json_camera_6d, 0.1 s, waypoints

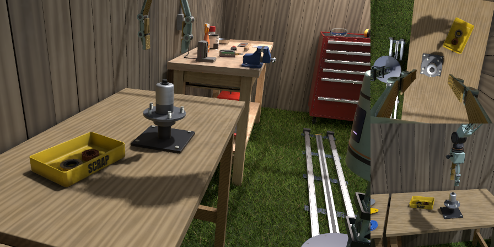R -62 -241 1016, -4 93 36, -95 -14 26, 110. Base. Camera 460, 3 -93 -36
{"arm": {"position": [-0.062, -0.241, 1.016], "rotation": [-0.294, 0.333, -0.896, -0.955, -0.141, 0.261], "gripper": 0.110}, "base": [0.000, 0.000, 0.000]}

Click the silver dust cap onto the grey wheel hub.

{"arm": {"position": [-0.061, -0.254, 1.011], "rotation": [-0.296, 0.330, -0.896, -0.955, -0.132, 0.267], "gripper": 0.110}, "base": [0.000, -0.001, 0.000]}
